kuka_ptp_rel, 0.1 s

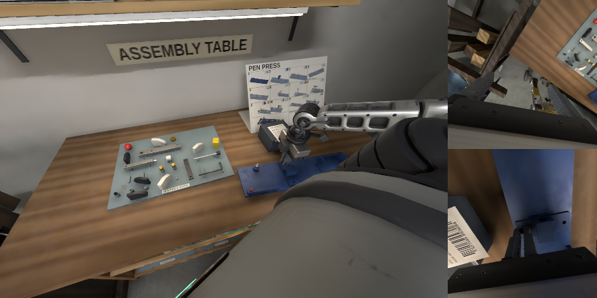R joints 97 108 -125 121 -107 68 134, 234 -452 886, 0 0 -100, -89 45 0, 8. L joints -27 133 37 81 127 -97 17, 436 362 1251, 0 0 -100, 0 -100 0, 110. Torso joints 476. Base. Head -38 48. Camera 102 -49 1347, 53 -41 -74, -62 -79 0

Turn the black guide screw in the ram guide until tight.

R: PTP_REL {A1 1.80, A2 0.47, A3 -1.14, A4 -0.03, A5 -0.12, A6 0.74, A7 11.25}
R: GRIP(0.0)
L: PTP_REL {A1 0.07, A2 0.03, A3 0.02, A4 -0.04, A5 0.03, A6 -0.09, A7 0.00}
